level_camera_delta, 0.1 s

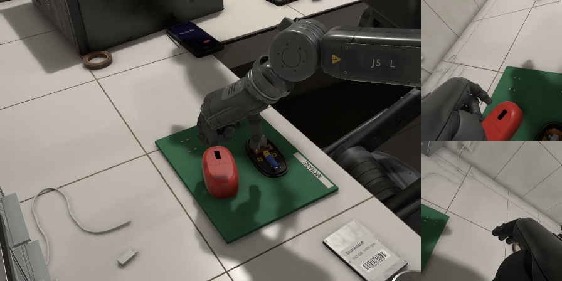R 4 339 829, 0 100 0, -96 0 -29, 96, tips 15 -12 123, 21 106 124, 4 106 125, -13 107 122, -28 104 102. L 9 501 586, 1 100 7, 99 0 -16, 48, tips 15 -4 125, 15 -89 126, 6 -44 74, -10 -40 66, -22 -39 59. Camera 1339, -3 65 76, 100 4 0

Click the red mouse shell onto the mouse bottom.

R500500500 L486505489494473500501i500500500m500500500r500500500l500500500
